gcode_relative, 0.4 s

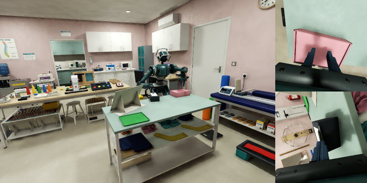R 433 -437 88, 88 -33 -33, -31 11 -94, 0. L 561 -13 161, 0 0 -100, -9 -100 0, 35. Base. Camera 2034 -1395 609, -88 39 -26, 42 91 -5

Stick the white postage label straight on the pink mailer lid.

T1 G91 G1 X2.7 Y0.6 Z45.6 A1.0 B2.9 C0.0 S0.4
